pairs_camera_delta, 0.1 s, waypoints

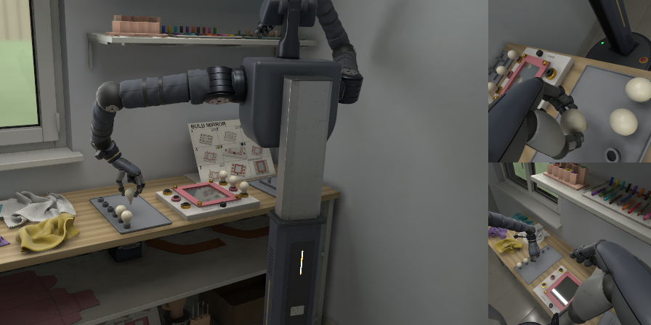R 100 -468 1756, -30 94 -16, -85 -19 49, 96, tips 15 -12 123, 21 106 124, 4 106 125, -13 107 122, -28 104 102. L -428 114 1823, -5 96 29, -100 -4 -6, 29, tips 16 -25 124, 24 -69 125, 6 -68 125, -10 -40 61, -21 -39 55. Base. Camera 1503, 5 -96 -28

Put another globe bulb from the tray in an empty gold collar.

R: position x=+0 y=+0 z=+1 rotation rx=-0.1 ry=+0.5 rz=+0.1 thumb thumb_x=+0 thumb_y=+0 thumb_z=+0 | L: position x=+92 y=-3 z=+26 rotation rx=+0.4 ry=-7.9 rz=-2.8 grip=-14 thumb thumb_x=+1 thumb_y=-10 thumb_z=-2 index index_x=-1 index_y=+5 index_z=-2 middle middle_x=+0 middle_y=+5 middle_z=-1 ring ring_x=+0 ring_y=-1 ring_z=-3 little little_x=+0 little_y=+0 little_z=-3 | base forward=+0 left=+0 turn_left=+0.0
